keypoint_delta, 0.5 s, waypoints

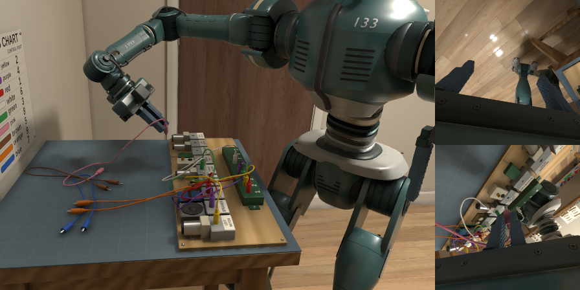R -128 317 900, 72 69 2, 34 -38 86, 10. L 309 217 372, 0 100 0, -72 0 69, 110. Base. Camera 444, 2 37 93, 100 -5 0

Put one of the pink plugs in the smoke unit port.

R551548518517476482500499471 L500500500 B500500500
